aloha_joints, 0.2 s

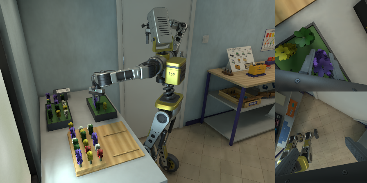R joints 10 129 18 104 -45 104 -158, 297 -358 475, 0 0 -100, 0 -100 0, 110. L joints 86 54 -103 101 75 -87 144, 436 317 111, -3 26 -97, 100 10 0, 28. Torso joints 455. Base. Camera -467 1410 839, 41 -81 -41, -89 -45 0
[1.496, 0.950, -1.790, 1.755, 1.315, -1.516, 2.517, 0.26, 0.170, 2.246, 0.313, 1.808, -0.777, 1.814, -2.751, 1.00, 0.455, 0.000, 0.000, 0.000]

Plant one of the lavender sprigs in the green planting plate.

[1.496, 0.950, -1.789, 1.755, 1.316, -1.516, 2.517, 0.39, 0.170, 2.246, 0.313, 1.808, -0.777, 1.814, -2.751, 1.00, 0.455, 0.000, 0.000, 0.000]
